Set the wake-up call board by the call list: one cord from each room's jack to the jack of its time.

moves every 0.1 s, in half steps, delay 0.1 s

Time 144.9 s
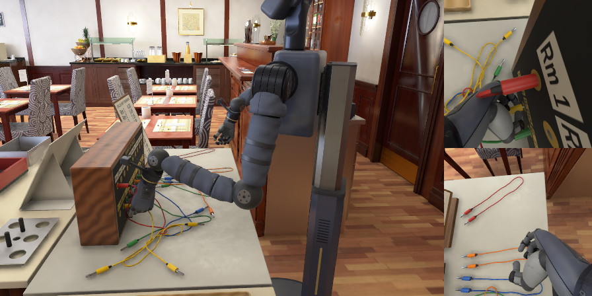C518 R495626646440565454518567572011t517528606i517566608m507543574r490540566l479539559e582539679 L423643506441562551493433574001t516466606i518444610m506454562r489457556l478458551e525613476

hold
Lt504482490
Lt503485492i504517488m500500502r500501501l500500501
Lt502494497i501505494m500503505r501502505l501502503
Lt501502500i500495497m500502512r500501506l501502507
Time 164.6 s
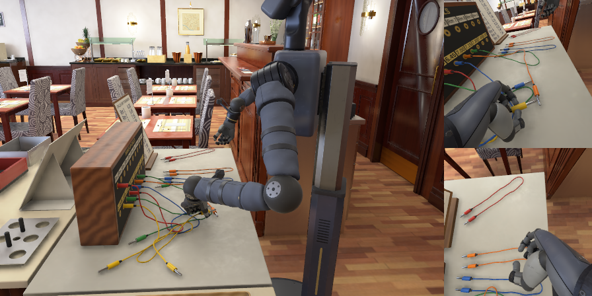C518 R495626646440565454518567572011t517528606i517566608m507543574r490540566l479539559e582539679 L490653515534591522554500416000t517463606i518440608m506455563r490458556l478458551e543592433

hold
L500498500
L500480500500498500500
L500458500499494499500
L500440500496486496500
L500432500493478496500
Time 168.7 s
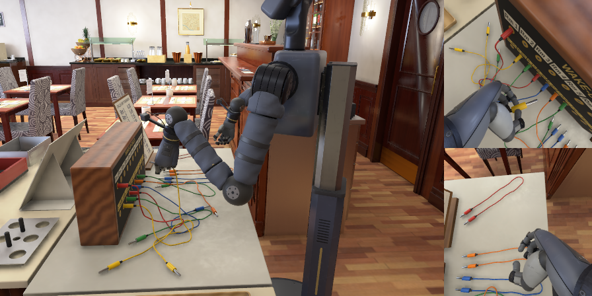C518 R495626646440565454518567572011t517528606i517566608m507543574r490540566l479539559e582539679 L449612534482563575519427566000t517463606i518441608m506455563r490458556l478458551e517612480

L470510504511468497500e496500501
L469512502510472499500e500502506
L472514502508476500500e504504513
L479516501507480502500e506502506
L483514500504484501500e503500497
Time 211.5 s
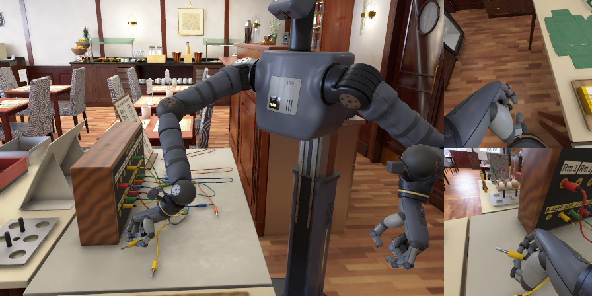C518 R442647459473586456420505559001t518534606i519557608m507544563r490542556l478541551e461561526 L593614404447582520467458585011t518471607i518434607m506457574r490459566l479461560e666583473

R521410536490522487500t501514493i502487492l500501500
R512410544489522486500t502516492i503485491r500501500
R505412551486524486500t503517490i503484489
R502422554485526484500
R502436557483528486500
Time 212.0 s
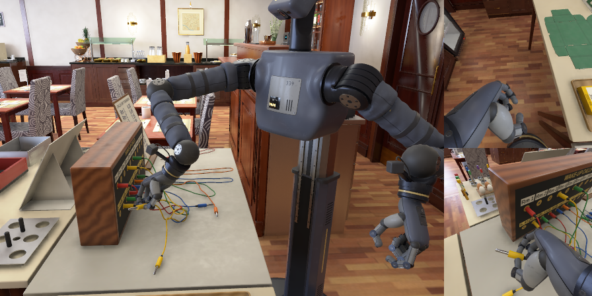C518 R447622471474584452435521573001t517535605i519557607m507545562r490543556l478542551e450547539 L593614404447582520467458585011t518471607i518434607m506457574r490459566l479461560e666583473

R502454557483528486500
R502470557482528487500
R502482557483528488500
R503490558482528490500t502512494i503487492
R503492558479528490500t501508497i502491495r500500499l500500499
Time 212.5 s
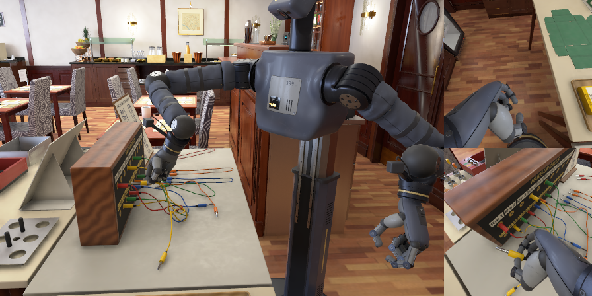C518 R447612486470579446460541582001t518535605i518557607m507545562r490543556l478542551e445543558 L593614404447582520467458585011t518471607i518434607m506457574r490459566l479461560e666583473

R502494557480528491500t501506498i502492496e496498571
R499498554479526493500t501507497e501496566
R494504551480526494500l501500500e505504565
R484514541482524496500e508512557
R473524527485520496500e506508544
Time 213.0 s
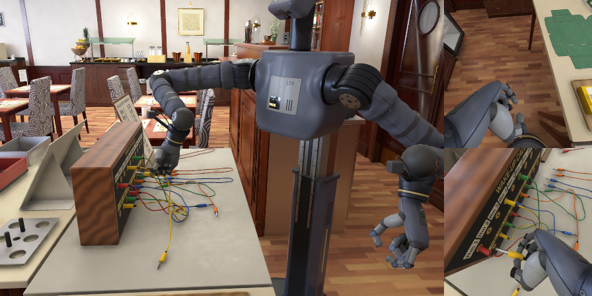C518 R446612501460570440485559579002t518534606i520557608m507545562r490543555l478542550e445544577 L593614404447582520467458585011t518471607i518434607m506457574r490459566l479461560e666583473

R467528515486516497500e507510530
R470526507490512498500
R479518501494506500500
R490508501
hold
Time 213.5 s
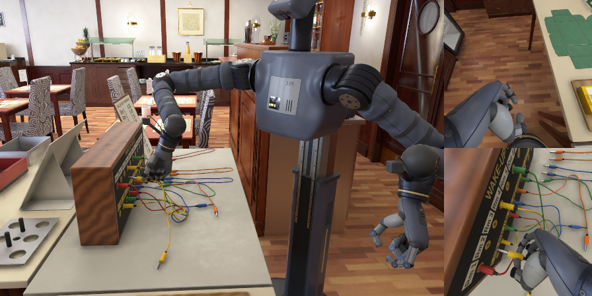C518 R439618504454564438495567574002t518534606i520557608m507545562r490543555l478542550e446546584 L593614404447582520467458585011t518471607i518434607m506457574r490459566l479461560e666583473

hold
hold
hold
R490506496
R480512494500500497500
R479508498
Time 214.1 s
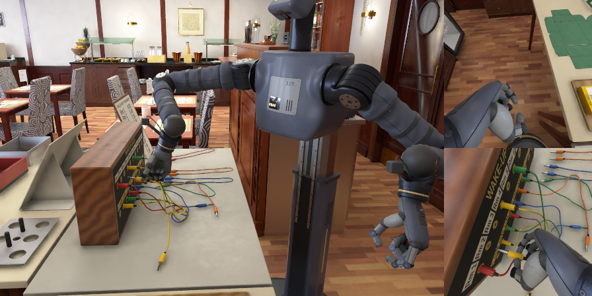C518 R438618503455564438495567574002t518534606i520557608m507545562r490543555l478542550e446547584 L593614404447582520467458585011t518471607i518434607m506457574r490459566l479461560e666583473

R483500500
R484496501
R486496500
R489496500
R490494501
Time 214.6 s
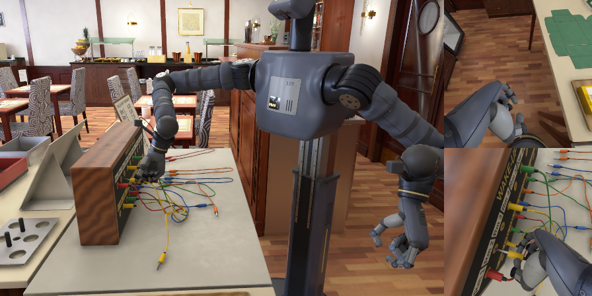C518 R433619503455565438496567574002t518534606i520557608m507545562r490543555l478542550e446546585 L593614405447582520467458585011t518471607i518434607m506457574r490459566l479461560e666583473

R490492501
R492490500
R496494501
hold
Rt502509496i501490494r500500501l500500501
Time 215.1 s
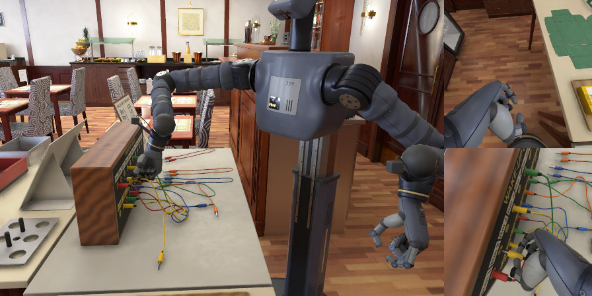C518 R431617503455565438496567574002t518534606i520557608m507545562r490543555l478542550e446545586 L593614404447582520467458585011t518471607i518434607m506457574r490459566l479461560e666583473

Rt501507497i500492495
R497498500
R490498498
R483498500t501508497
R480494500t502510496i502491495
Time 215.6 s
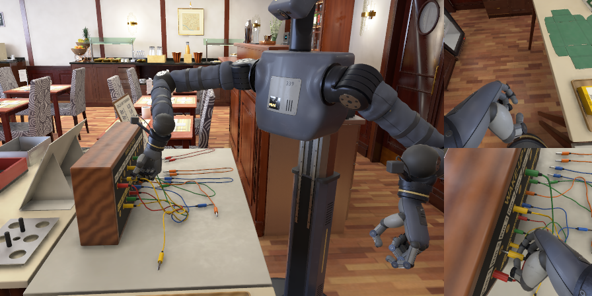C518 R431617503456565438496567574002t518534606i518557607m507545562r490543556l478542551e446545586 L593614404447582520467458585011t518471607i518434607m506457574r490459566l479461560e666583473

R479490498t502511495i502489494
R483496494t502513493i503487492
R482498490t503514493i503485491
R480502491t504515492i504484490
R477506494t504515492i504483489
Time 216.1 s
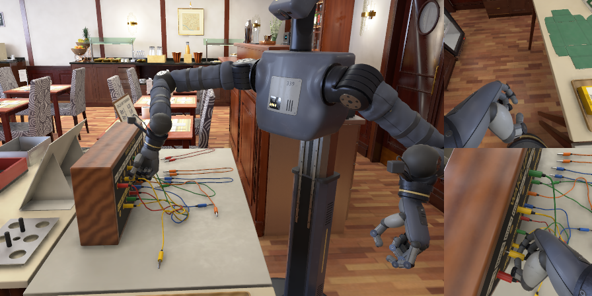C518 R428617503456565439496567574001t517536605i518558607m507545562r490543556l478542551e446545585 L594614405447582520467458585011t518471607i518434607m506457574r490459566l479461560e666583473

R473506498
R475506502t503515493
R473504507t502516492i503484491
R477500508
R477496508
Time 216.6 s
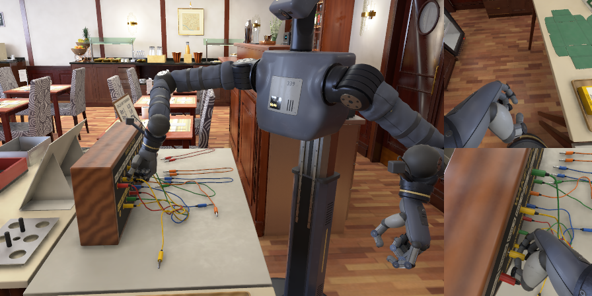C518 R427618503455565438495567574001t517535605i519557606m507545562r490543556l478542551e446545586 L594614404447582520467458585011t518471607i518434607m506457574r490459566l479461560e666583473

R476492504
R477496500
R483500497
R496500499
R507498499
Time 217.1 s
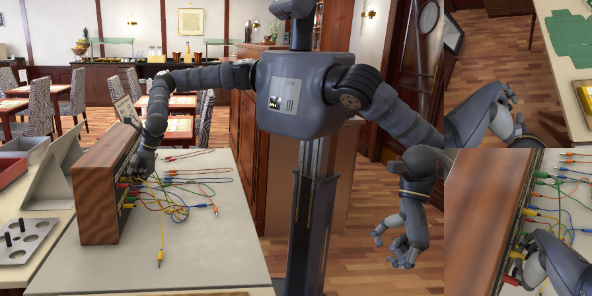C518 R425617503456565439496567574001t515536605i519558607m507545562r490543556l478542551e446545586 L593614405447582520467458585011t518471607i518434607m506457574r490459566l479461560e666583473

R508500500
R506500500
hold
Rt503514492i502484490
Rt502511494i502487493 L503500500
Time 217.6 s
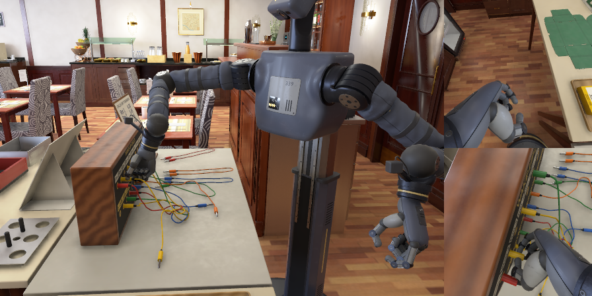C518 R426617503455565438496567574001t517536605i519558608m507545562r490543556l478542551e446545586 L593614404447582520467458585011t518471607i518434607m506457574r490459566l479461560e666583472

Rt500504498i500495498
Rt499499500i500501500
Rt500498501i501502500 L500500500
Rt500497500i501503500
Rt500496499i500504499
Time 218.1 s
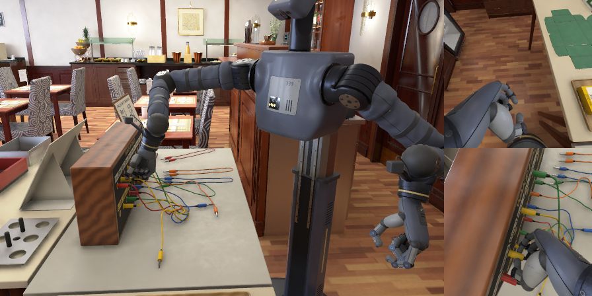C518 R426617503455565438495567574004t517534606i519560608m507545562r490543556l478542551e446545586 L593614405447582520467458585011t518471607i518434607m506457574r490459566l479461560e666583473

Rt500494501i499506499m500499505r500498503l501498502
Rt500497501i499504500m500498507r500499503l500499503
Ri499502500m500499509r500498507l501498506
Ri499500500
R501498501m499500505r500500504l500500502
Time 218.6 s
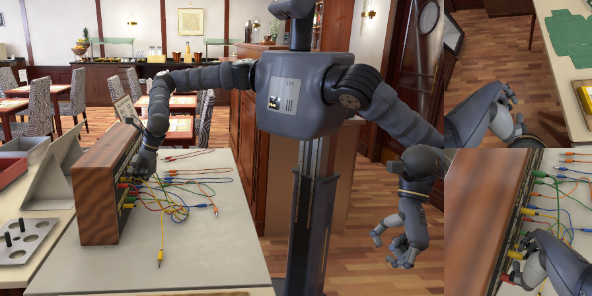C518 R426617503455565438495567574011t517528607i518566608m507543569r490541560l478540554e446545586 L593614404447582520467458585011t518471607i518434607m506457574r490459566l479461560e666583473

R513490510r500500502l500500502
R525480517501498501500r500500502
R541470522501496501500l501499503e503480520
R552462528501492499500e505476528
R555462545504484499500r500499501
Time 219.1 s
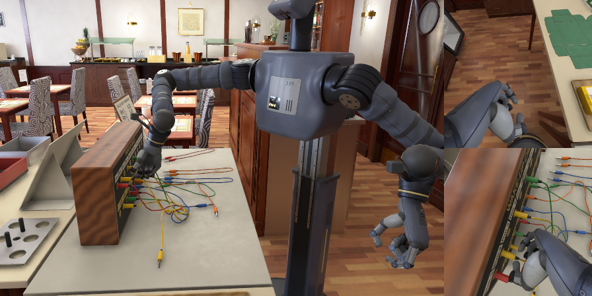C518 R432613506456565438494567574011t517529607i518566608m506543574r490541565l479539559e447543589 L593614404447582520467458585011t518471607i518434607m506457574r490459566l479461560e666583473

R550468560508476500500
R532482570508470500500
R515494575508468500500
R505500576510466502500
R503502575510466502500
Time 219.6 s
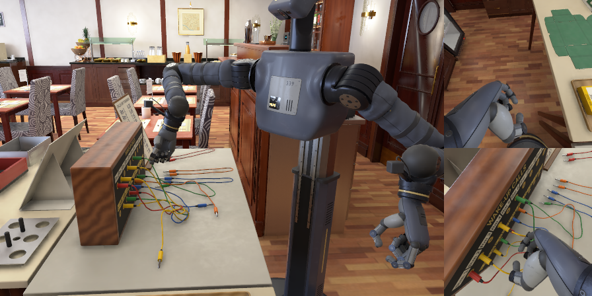C518 R443606523471569434477562575011t517529607i518566608m506543574r490540566l479539560e454538609 L593614404447582520467458585011t518471607i518434607m506457574r490459566l479461560e666583473

R505504576510468502500
R505504576508468503500
R502504576510466504500
R502506576510466504500
R502512576510466504500
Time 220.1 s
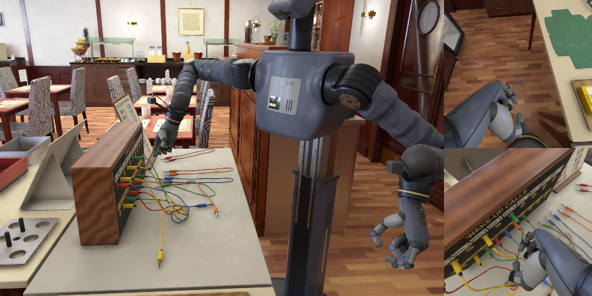C518 R444608544491575434451554569011t517529607i518566608m506543574r490540566l479539560e474535632 L593614404447582520467458585011t518471607i518434607m506457574r490459566l479461560e666583473

R502516576508466506500e581482549
R503520572508468506500e573484538
R503520567508468506500
R502516557507472504500
R502510542504478504500
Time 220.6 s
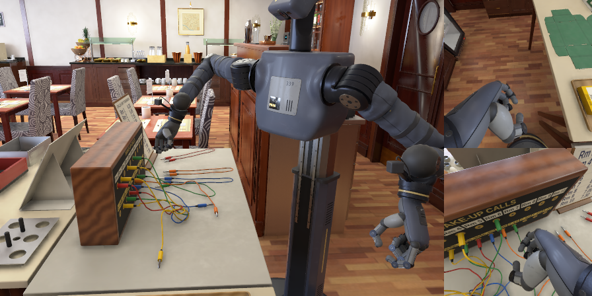C518 R446612563505580440431547555011t517529607i518566608m506543574r490540566l479539560e494529645 L593614405447582520467458585011t518471607i518434607m506457574r490459566l479461560e666583473

R502506528504482504500
R503502517503486503500
R501500507
R500500503
hold
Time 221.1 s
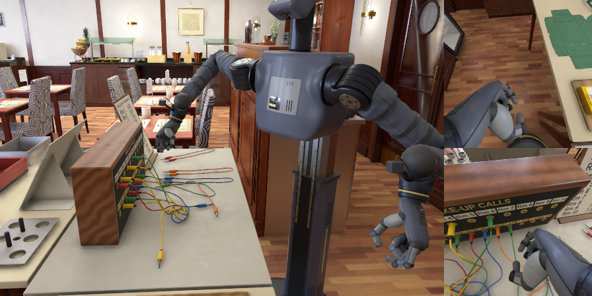C518 R447614572513582444420542543011t517529607i518566608m506543574r490540566l479539560e500525647 L593614404447582520467458585011t518471607i518434607m506457574r490459566l479461560e666583472

hold
hold
B500500494
B500500483
B500500470
R500500503 L499500501 B500500459
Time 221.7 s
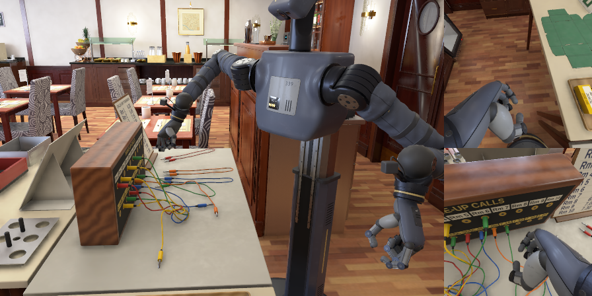C518 R448614576511582444422542546011t517529607i518566608m506543574r490540566l479539560e502525648 L589614404448582522470458586011t518471607i518434607m506457574r490459566l479461560e664583471

B500500449
L497500500 B500500440
R501500501 B500500433
B500500429
R501500501 B500500426
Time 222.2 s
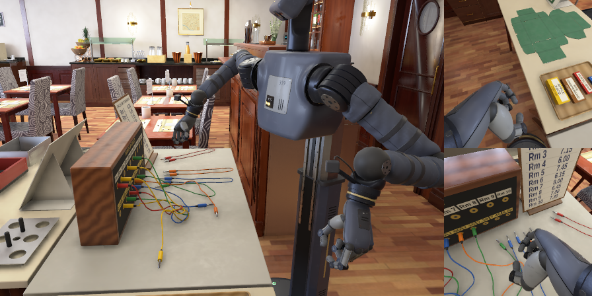C518 R460614604499582443434542562011t517529607i518566608m506543574r490540566l479539560e527525661 L558614405454582533490458590011t518471607i518434607m506457574r490459566l479461560e648583454

B500500425
B500500425
B500500428
B500500434
B500500441
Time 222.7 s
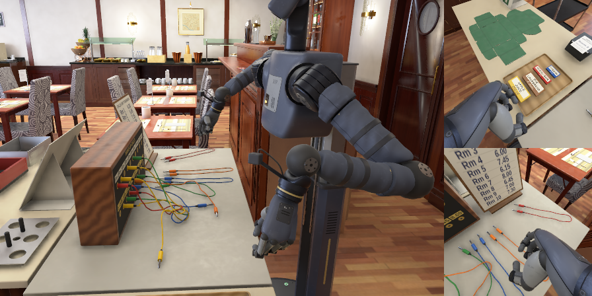C518 R483614635482582445454542578011t517529607i518566608m506543574r490540566l479539560e564525670 L522614415465582545515458589011t518471607i518434607m506457574r490459566l479461560e622583437

B500500449
R499500499 B500500459
B500500470
R499500499 L501500499 B500500482
hold
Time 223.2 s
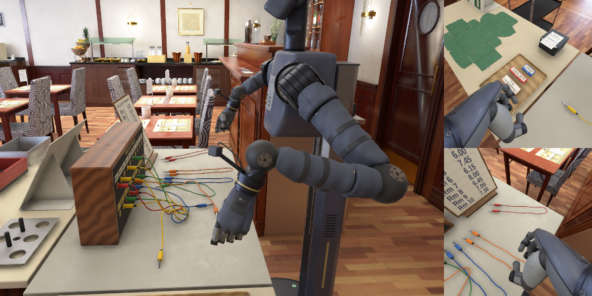C518 R499614648474582449467542584011t517529607i518566608m506543574r490540566l479539560e588525670 L503614425473582549529458586011t518471607i518434607m506457574r490459566l479461560e602583430

R497500497 L501500499
hold
hold
hold
R499502499
R490512496504498499500
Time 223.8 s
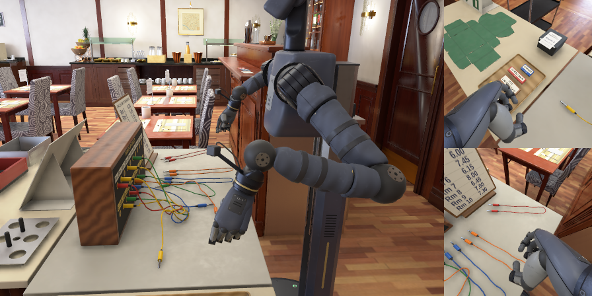C518 R500614648474582449468542585011t517529607i518566608m506543574r490540566l479539560e589525670 L502614426473582550530458586011t518471607i518434607m506457574r490459566l479461560e602583430

R480528491509498497500
R470546493510498493500
R459558492509496486500
R441558477502494484500
R426550458493494487500
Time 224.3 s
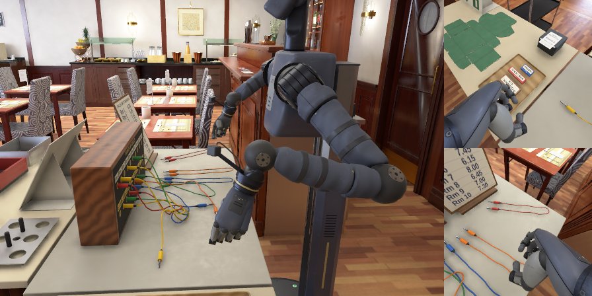C518 R494624646480586454468539587011t517529607i518566608m506543574r490540566l479539560e574531675 L502614426473582550530458586011t518471607i518434607m506457574r490459566l479461560e602583430

R422538445489496491500
R423530438489498494500
R429526430496498501500
R435524424504498507500
R440522419513500513500e399532470
